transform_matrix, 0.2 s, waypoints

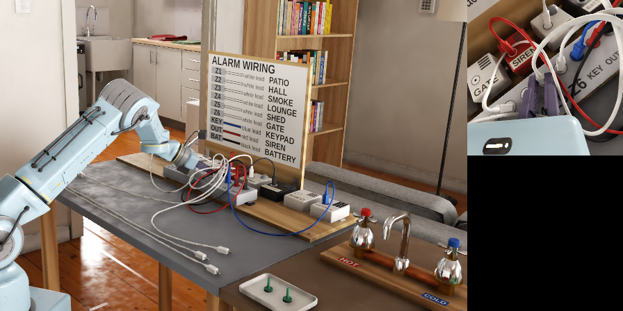R 722 -253 844, 43 -75 -50, -87 -49 0, 11. Base. Camera -759 -726 1344, 93 25 -28, 27 -96 4
matrix: 0.252 -0.869 0.425 0.722 -0.436 -0.495 -0.752 -0.253 0.864 0.004 -0.504 0.844; gripper: 0.011
base: 0.000 0.000 0.000

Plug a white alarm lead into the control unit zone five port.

matrix: 0.249 -0.870 0.426 0.723 -0.438 -0.494 -0.751 -0.253 0.864 0.001 -0.504 0.846; gripper: 0.017
